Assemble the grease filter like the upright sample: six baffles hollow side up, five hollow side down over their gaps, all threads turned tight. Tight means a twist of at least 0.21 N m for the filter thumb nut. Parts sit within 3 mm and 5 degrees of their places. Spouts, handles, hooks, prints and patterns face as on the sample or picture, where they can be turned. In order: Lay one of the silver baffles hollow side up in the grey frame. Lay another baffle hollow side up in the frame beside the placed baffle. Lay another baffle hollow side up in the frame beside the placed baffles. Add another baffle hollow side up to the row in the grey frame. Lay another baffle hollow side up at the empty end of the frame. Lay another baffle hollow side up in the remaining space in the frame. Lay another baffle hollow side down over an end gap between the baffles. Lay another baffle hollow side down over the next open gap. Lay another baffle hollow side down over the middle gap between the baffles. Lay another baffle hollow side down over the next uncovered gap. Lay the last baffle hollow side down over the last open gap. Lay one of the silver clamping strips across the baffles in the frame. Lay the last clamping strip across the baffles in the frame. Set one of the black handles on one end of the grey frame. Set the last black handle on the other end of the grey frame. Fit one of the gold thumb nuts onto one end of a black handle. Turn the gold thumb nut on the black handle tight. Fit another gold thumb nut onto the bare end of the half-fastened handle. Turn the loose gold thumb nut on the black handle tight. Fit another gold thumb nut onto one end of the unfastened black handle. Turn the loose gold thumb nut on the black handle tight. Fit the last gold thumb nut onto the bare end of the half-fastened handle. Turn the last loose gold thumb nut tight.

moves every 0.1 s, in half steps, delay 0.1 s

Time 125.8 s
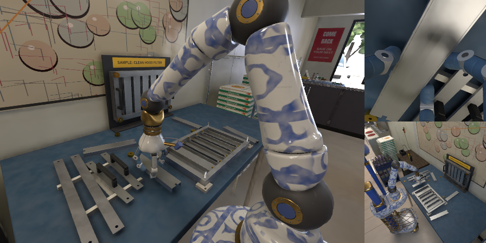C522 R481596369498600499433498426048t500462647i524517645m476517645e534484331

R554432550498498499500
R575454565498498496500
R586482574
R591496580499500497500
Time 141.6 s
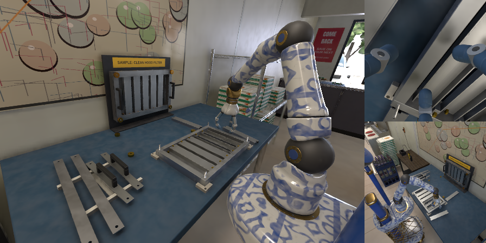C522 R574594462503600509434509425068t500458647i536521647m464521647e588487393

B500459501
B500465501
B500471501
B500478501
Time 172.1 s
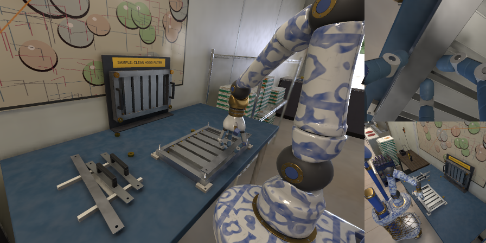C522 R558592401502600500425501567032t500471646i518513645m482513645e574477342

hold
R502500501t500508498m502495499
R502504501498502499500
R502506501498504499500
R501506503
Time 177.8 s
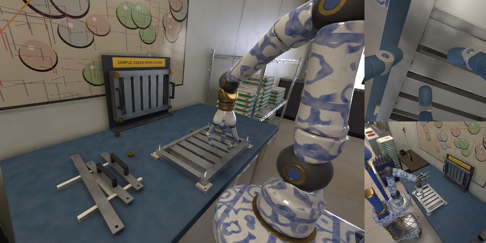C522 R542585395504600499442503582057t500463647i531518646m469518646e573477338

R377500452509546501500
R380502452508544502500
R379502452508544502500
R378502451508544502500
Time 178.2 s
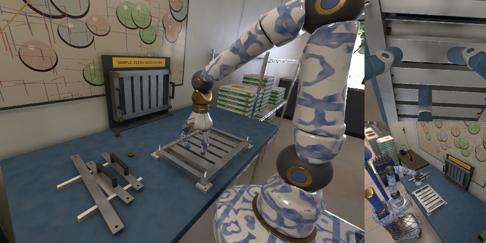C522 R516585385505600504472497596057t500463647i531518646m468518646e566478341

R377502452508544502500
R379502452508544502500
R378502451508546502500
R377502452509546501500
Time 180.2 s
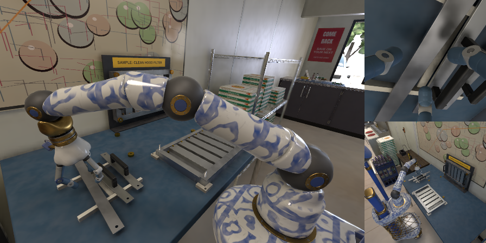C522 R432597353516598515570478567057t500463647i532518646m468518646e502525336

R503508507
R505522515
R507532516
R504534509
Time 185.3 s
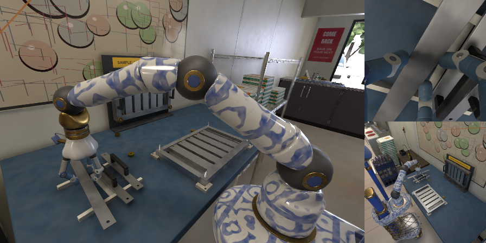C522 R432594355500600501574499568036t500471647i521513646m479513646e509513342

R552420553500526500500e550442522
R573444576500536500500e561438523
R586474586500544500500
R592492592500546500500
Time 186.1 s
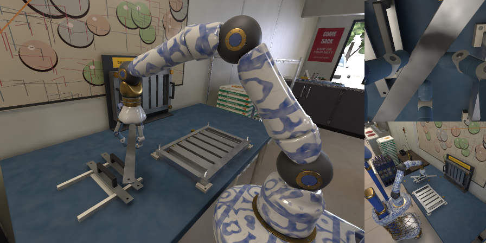C522 R466582389499600500599501515036t500471647i521513646m478513646e533492351

R592498592501546498500
R593498593501546498500
R592498594500544500500
R590498593500544500500
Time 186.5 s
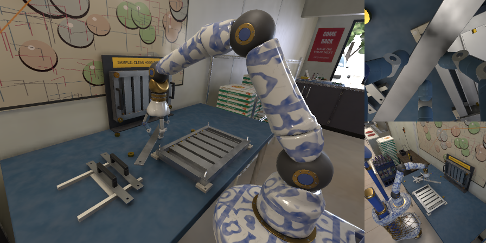C522 R486582409499600501598501481036t500471647i521513646m478513646e540490355

R592500592500546500500
R592500592501546498500
R592500592501546498500
R584514585500542500500
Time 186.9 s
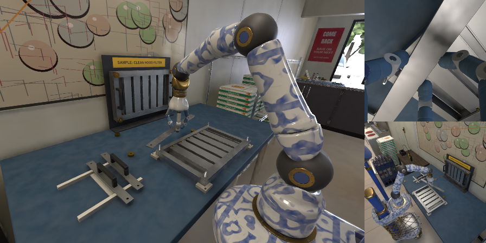C522 R506582428499600500586501449036t500471647i521513646m478513646e544490362

R574530574502536501500
R546544547503522499500
R522548521501510498500e498516527
R504532505
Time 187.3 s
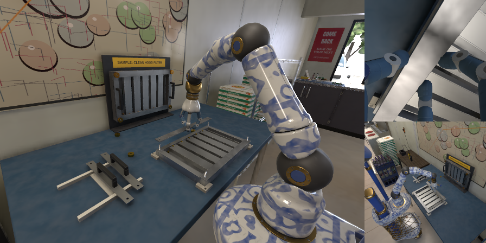C522 R517591439499600501575501434036t500471647i521513646m478512646e544494370

hold
R498498499502500501500
hold
hold
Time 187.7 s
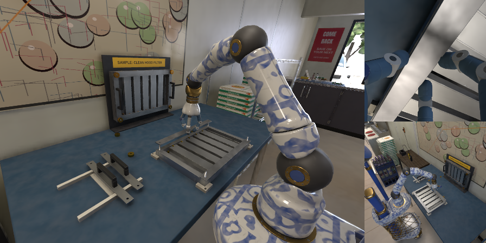C522 R517592439499600501575502434036t500471647i521513646m478512646e544495370

hold
hold
R501498498
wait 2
R498498499
hold
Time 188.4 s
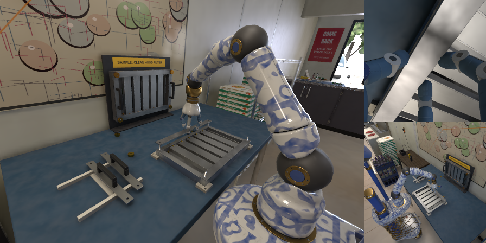C522 R517592439499600501575502434036t500471647i521513646m478512646e544495370

R500498500
R502500501498500499500
R501504503498500496500
R499504502498500496500
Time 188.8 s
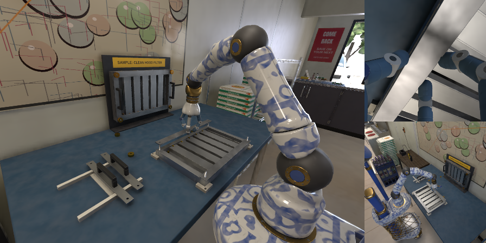C522 R517592439500600500575501434036t500471647i521513646m478512646e544495371

R499504502
R500506500
R500506500
R501508498
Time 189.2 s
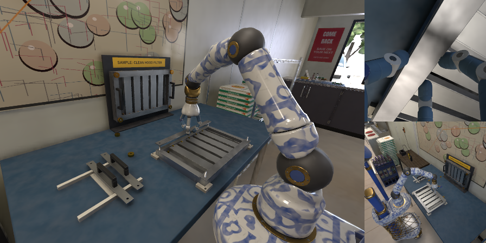C522 R517594439501600500575499434036t500471647i521513646m478512646e543496372

R501508498
R500506500
hold
R500500500
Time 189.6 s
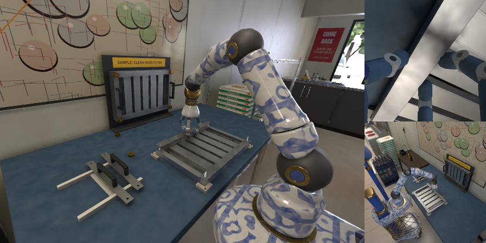C522 R517596439501600500575499434036t500471647i521513646m478512646e542497372

hold
hold
R500506500
R502516501
R502518501
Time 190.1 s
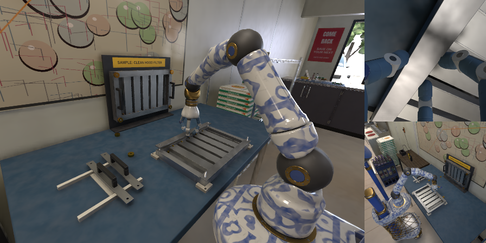C522 R517597439501600500575499434036t500471647i521513646m478512646e542497373

R500516500
R501512498
R500508500
hold
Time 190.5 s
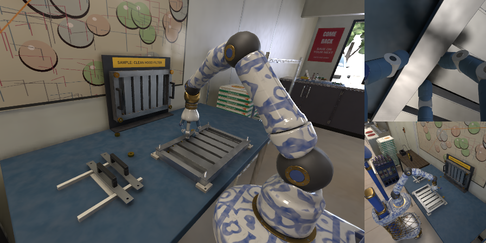C522 R517600439501600500575499434036t500471647i521513646m478512646e541498373

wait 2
Rt500505498i500497499m500497499
R500498500t500499500i500499500m501500500
R500496500i501501500m499501500
R501494498t500499500i502501500m498501500
R500492500t500499500i503501500m497501500
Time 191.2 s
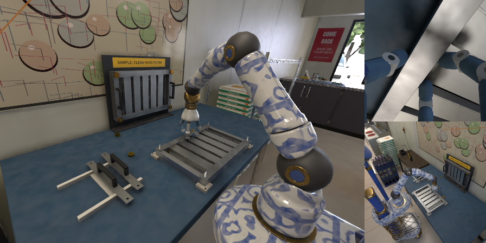C522 R517600439501600500575499434040t500469647i522514646m477514646e541498373

R500490500t500498500i503501500m497501500
R500482500t500495499i506503500m494503500
R498472496500498500500t500505500i499499501m501499501
R484468483500490500500t500506500
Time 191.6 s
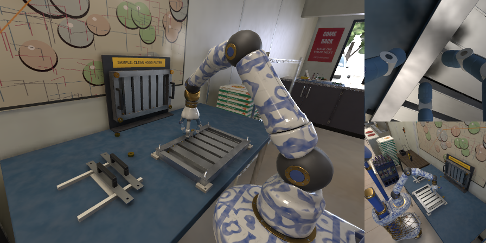C522 R517596439501600500575499434047t500467647i526516646m474515646e542497372

R466466467500478500500t500505500
R444462446500462500500t500502499
R424460429500450500500t500506498i494496498m506497498
R415470417498442499500t500503500i498499500m502499500
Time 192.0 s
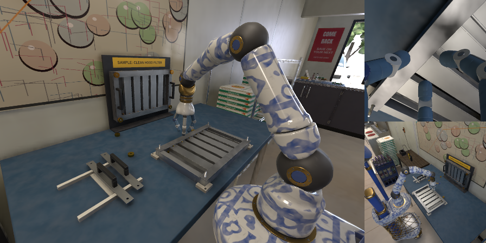C522 R505588429501600501590500456036t500473646i522513647m478513646e542492365

R408482413498438499500t500502500i497498499m503498499
R405492411499438502500t500504499i494496498m506496498
R406496409499438502500t500499500i501501500m499501500
R406498409499438502500t500499501m497502501
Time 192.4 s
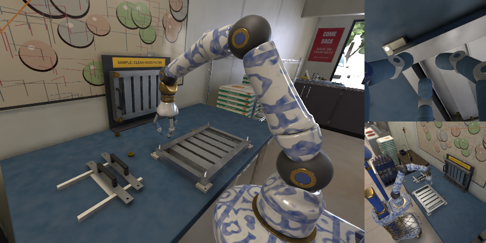C522 R485586410501600501600499501026t500477646i518510645m482510645e538492358

R406500409497438501500
R406502409497436501500i502501501m498501501
R406506412499436502500
R410512414499440502500e459526494
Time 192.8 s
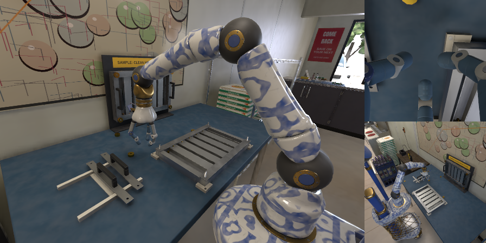C522 R465586391501600500589499546034t500475647i521513646m478513647e530495354

R414518419499444502500
R435518438498456503500
R458514458499472502500
R480506478499486502500
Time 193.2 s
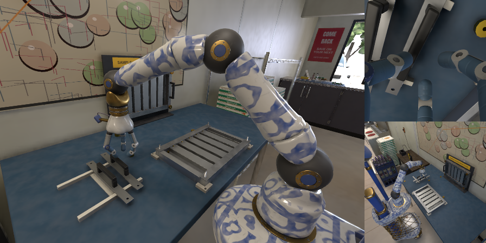C522 R450590377500600500569500572034t500475647i522512647m478513647e522501352

R493502493
hold
hold
hold
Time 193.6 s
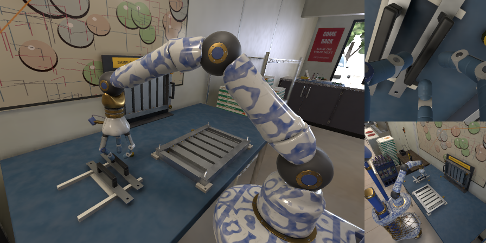C522 R449590376500600499568501574034t500475647i522512647m478513647e522501352

hold
R502500501
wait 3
R502514504
R504530505500498500500
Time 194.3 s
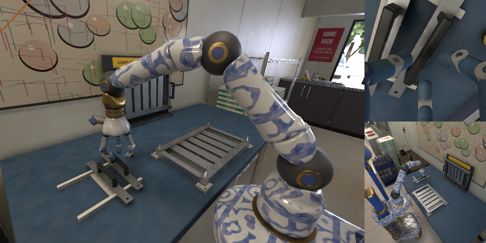C522 R450591376500600499568501574034t500475647i522512647m478513647e522502353

R504534505
R502528501t500504500i498499500m502499500
R500518500t500506500i496497500m504497500
R500508500t500506500
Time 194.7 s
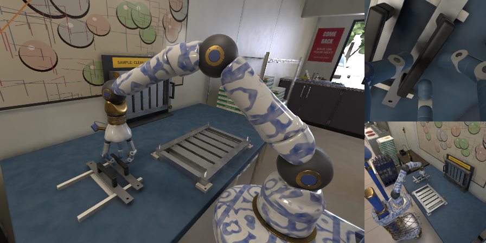C522 R450597377500600499567501574029t500478647i520512647m480512647e521503353

Rt500506500i496497500m504497500
Rt500501500i495498500m505498500
Ri495498500m505498500
Rt500499499i500500499m505497500
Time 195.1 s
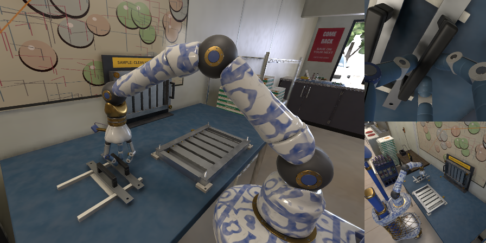C522 R450597377500600499567501574021t500481647i515509647m485509647e521503353

Rm505497499
Ri502501500m505496500
Rt500502499i499499500m502498499
Rt500508497i492495497m506495496
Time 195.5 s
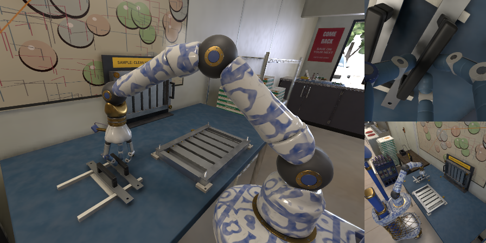C522 R450597377500600499567501574019t500480647i516510646m489507647e521503353

Rt500513495i486491493m512492492
Rt500515493i484491491m515490490
Rt500515493i489492493m512490491
R500498500t500516492i494492495m508489493
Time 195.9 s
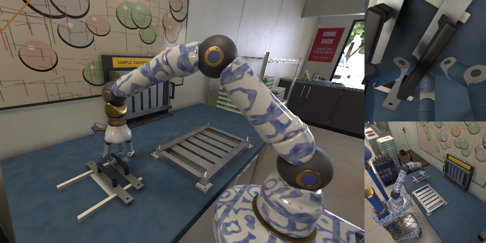C522 R450597377500600499567501574008t500482646i507507643m494507644e521503353

R500486500t500514493i491492494m511490492
R500474500
R500470500
R500474500
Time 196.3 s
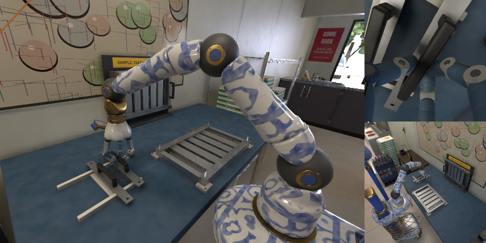C522 R450593377500600500567501574008t500482646i507507643m495507644e522502353

R502484501
hold
R500498500
hold
hold
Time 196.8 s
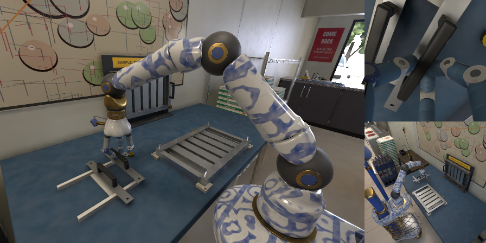C522 R450591377500600499567501574008t500482646i507507643m495507644e522501353

hold
R517480503
R536460506499500502500
R566448510
R589448515496502502500
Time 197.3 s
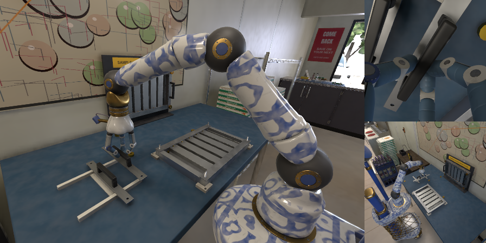C522 R455586378499600499567501574008t500482646i507507643m495507644e530495352

R604462517496502502500
R614480521496500502500
R619492520496500502500
R618498519494500501500
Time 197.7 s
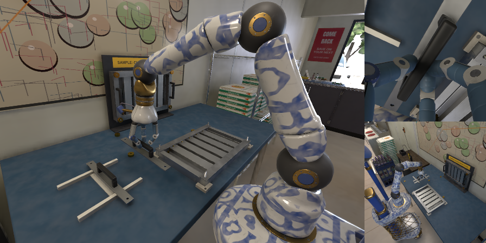C522 R478580381496600497567505574008t500482646i507507643m495507644e548484348

R615506519494500501500
R608514519
R585518515497502501500
R556516509
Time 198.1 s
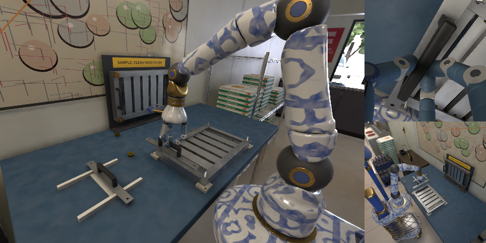C522 R501582385494600495567508573008t500482646i507507643m495507644e561479345

R530510504
R511504502
hold
hold
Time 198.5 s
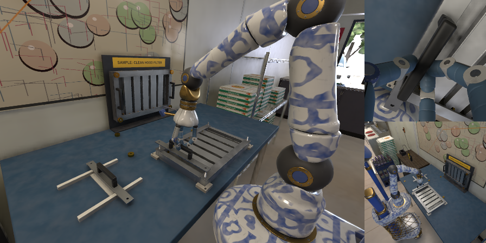C522 R507584386494600494568509573008t500482646i507506643m495507644e562479344

hold
R503502499
R504508500
R504508500
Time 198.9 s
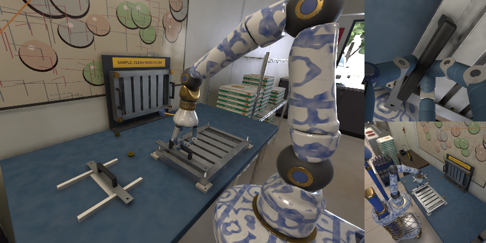C522 R507585386494600494568509573008t500482646i507506643m495507644e562479344

R502506501t500515493m509490493
R500506500
R500506500
R501508498
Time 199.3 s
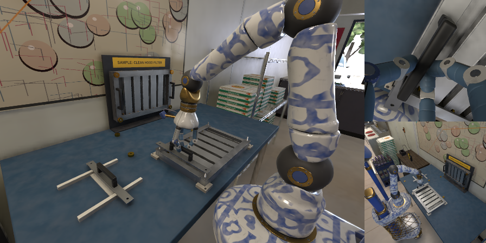C522 R507586386494600494568509573008t500482646i507507643m495507644e561479345

R501508498
R500508500
hold
hold
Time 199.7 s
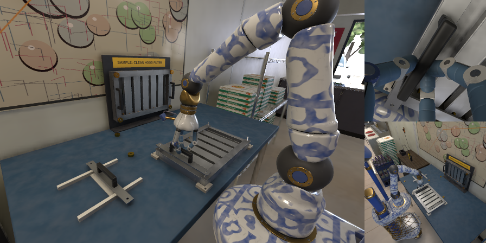C522 R507588386494600494568509573008t500482646i507507643m495507644e561479346

hold
R500506500499500502500
R500512500497500501500
R500514500
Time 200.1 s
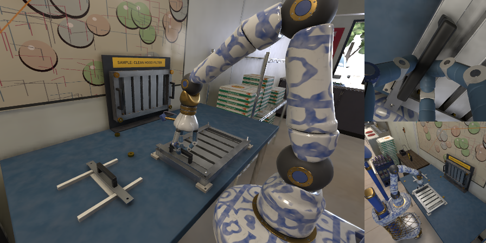C522 R507589386493600493568509573008t500482646i507507643m495507644e560480346

R500512500
R500508500
R502506501
hold
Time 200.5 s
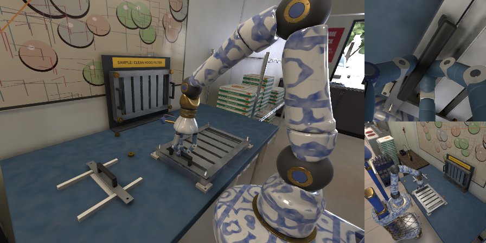C522 R507592386494600493568510573008t500482646i507507643m495507644e559480347

R500500500
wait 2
Rt500511495i493494496m507492495
Rt500504499i498498499m502497499
R500498500t500499500i501500500m499500500
R500496500t500499500i501501500m499501500
R500494500t500499499i502501499m498501499
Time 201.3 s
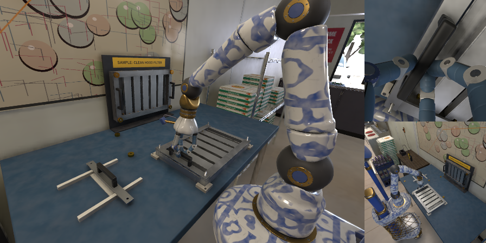C522 R507592386494600493568510573011t500480647i508507643m494507644e559480347

R500488500t500499499i502501500m498501500
R500480500t500497499i503501500m497501500
R500470500
R496458500500492500500t500496500i508503502m490504501
